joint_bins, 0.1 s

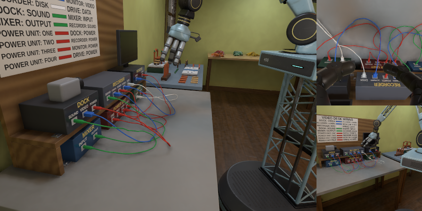R joints 40 26 37 122 -36 25 -50, 661 -89 282, 27 -2 -96, 28 96 5, 54, tips 0 -40 163, 30 125 156, 0 38 165, -30 124 156. Torso joints 583. Camera 847 884 421, -12 -93 -35, -99 12 2

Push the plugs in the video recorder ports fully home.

done
